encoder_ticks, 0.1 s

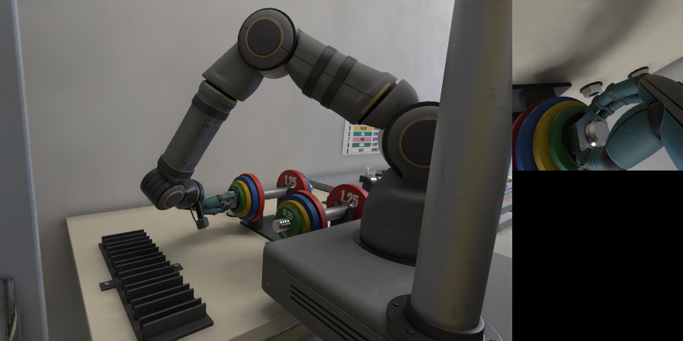R joints -37 52 3 97 -75 78 30, 460 81 91, 1 -100 -1, 82 1 -57, 34, tips 6 16 104, 22 61 105, 8 65 105. Torso joints 576. Base. Camera -157 437 301, 80 -57 -18, -57 -82 4
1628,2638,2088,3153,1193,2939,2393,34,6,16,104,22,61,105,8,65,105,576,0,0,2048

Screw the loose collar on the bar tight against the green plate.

1627,2639,2085,3151,1191,2942,2397,19,18,46,93,19,47,101,5,48,100,577,0,0,2048
